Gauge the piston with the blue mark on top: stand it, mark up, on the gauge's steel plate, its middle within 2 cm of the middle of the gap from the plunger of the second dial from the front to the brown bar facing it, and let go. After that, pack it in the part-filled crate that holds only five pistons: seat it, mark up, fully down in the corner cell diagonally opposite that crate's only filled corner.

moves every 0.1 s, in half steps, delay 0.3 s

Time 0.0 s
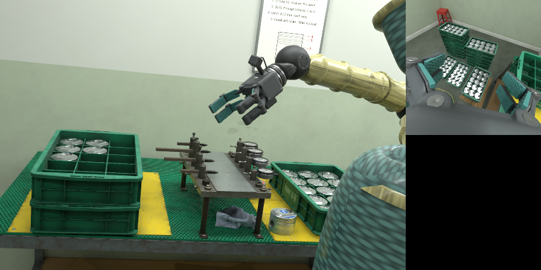C514 R522549497432556452455520587112e668541573

hold
R508504504
R522512514498498498500
R540522532496498498500
R554532549496500496497
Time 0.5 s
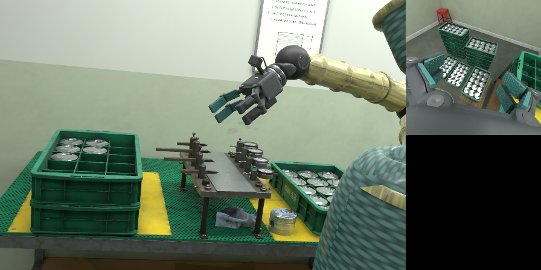C514 R522549497432556453455520587112e668541573

R561542561496504494500
R559546567500508492500
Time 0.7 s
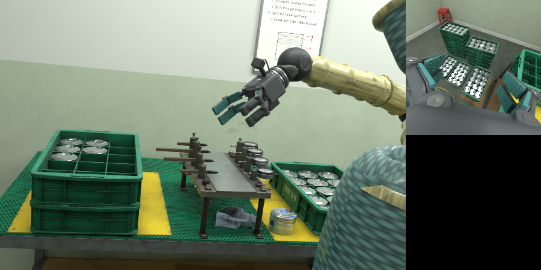C514 R527552501433556451455521587112e673548573

R553548575504514492500
R547548580508520490497
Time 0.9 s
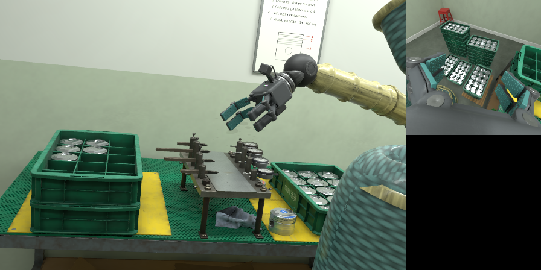C514 R534557508434557451456524587109e681557572

R545550582510522488500
R543550582510524488500
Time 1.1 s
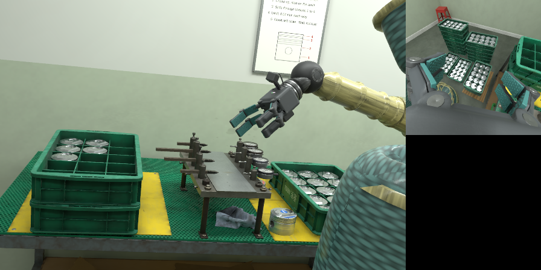C514 R540562516433559455461524589109e689565570

R543550582512526488500
R547548582514526486500
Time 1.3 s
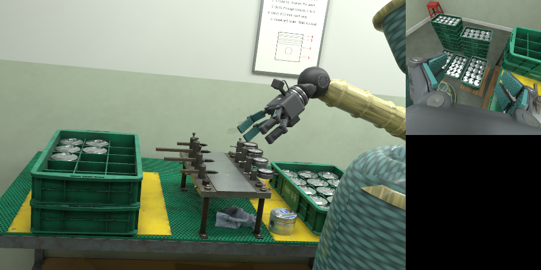C514 R545567525432563462469522593106e695573568

R549546582514528486500
R551546580514528486496
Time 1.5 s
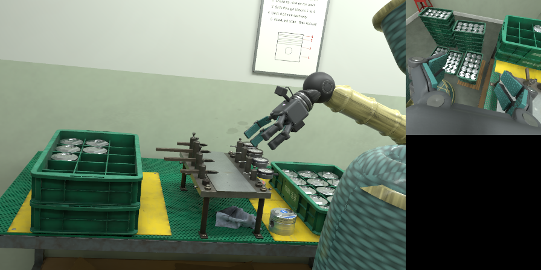C514 R548572532431565469477521595106e697576567

R555546579514526486500
R559546577514524486497
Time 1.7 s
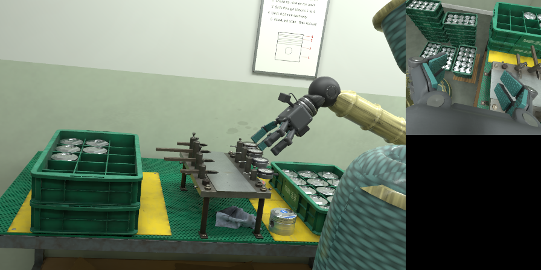C514 R554577541432570478487517598106e702583564

R565546573514522484500
R569546567512520484500
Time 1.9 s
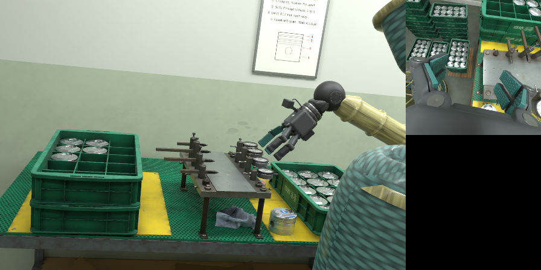C514 R560582549433574488497513599102e706589561

R569550561510518484500e534542462
R570556553510516484500
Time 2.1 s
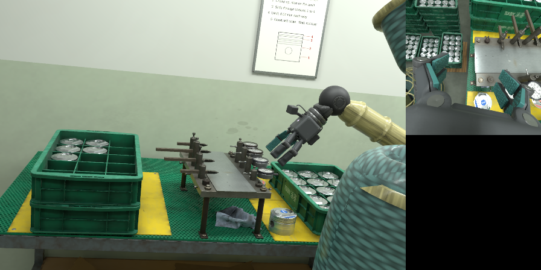C514 R567587558436577497506509599101e710595558

R558570543506510484500
R540586532502504484500
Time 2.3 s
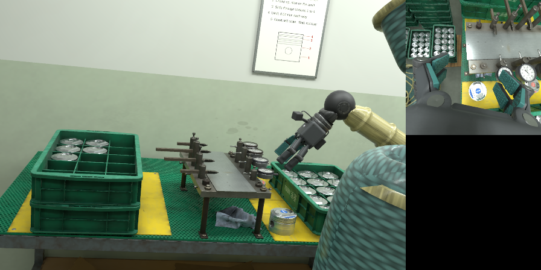C514 R575593565440580505513504599101e713601554

R520592524500500486500
R504586512500496490500
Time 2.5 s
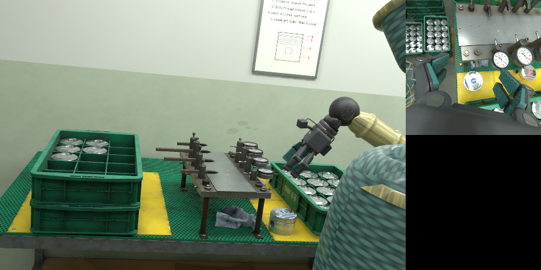C514 R583602571446584510519500598101e719609547

R498568504498496492500
R496544500498496496500
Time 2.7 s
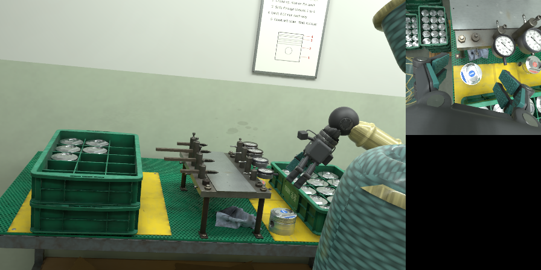C514 R586612574451586510519500598101e721611544

R496522500500498498500
R498508500
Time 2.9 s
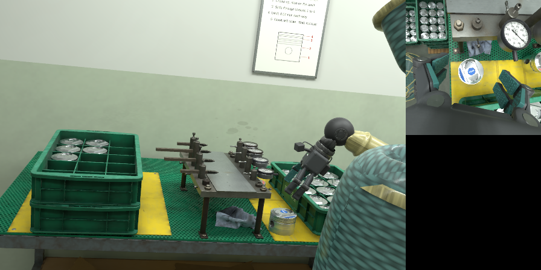C514 R585619574452587508517500599101e722611543

R498504498
hold
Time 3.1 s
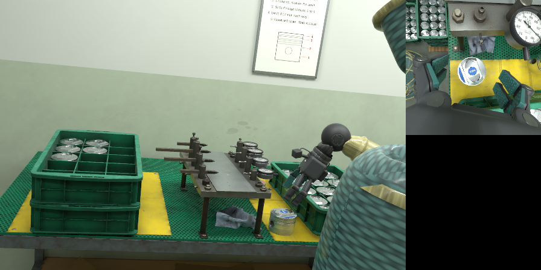C514 R585623575453588507516500599101e722611543

hold
hold
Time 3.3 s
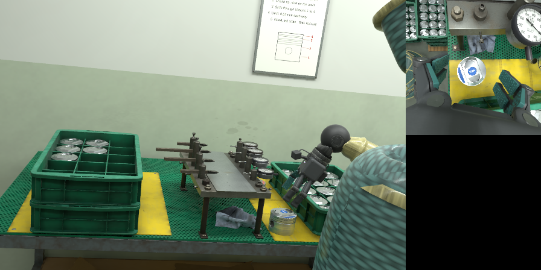C514 R585624575454588508516500599101e722611543

hold
hold
R498498498
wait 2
R500500500
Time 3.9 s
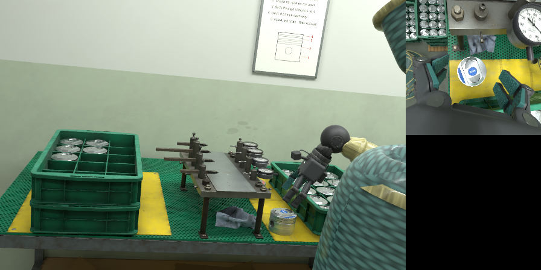C514 R585624575454588508516500599101e722611543

R504512500
R506526500500498500497
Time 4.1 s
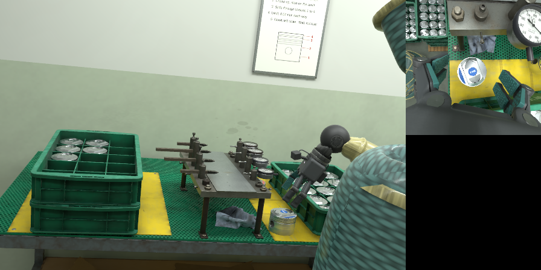C514 R585624575454588508516500599101e722611543

R506538502
R502544502500500500500
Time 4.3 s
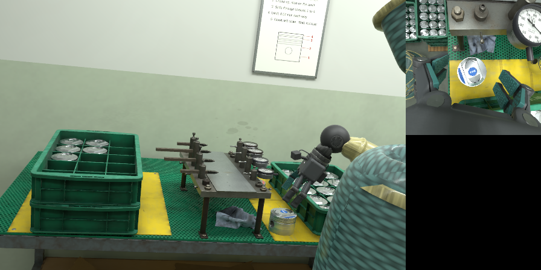C514 R585624575454588508516500599101e722611543

R496542500
R490536502
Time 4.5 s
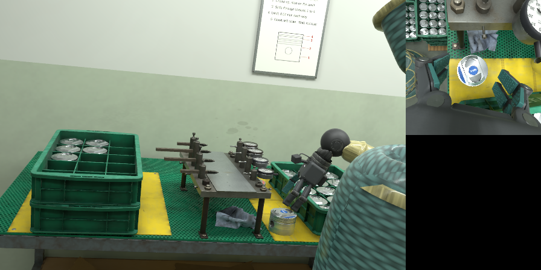C514 R586629575454588507515500599098e723612541

R486532502
R484530502500500500497
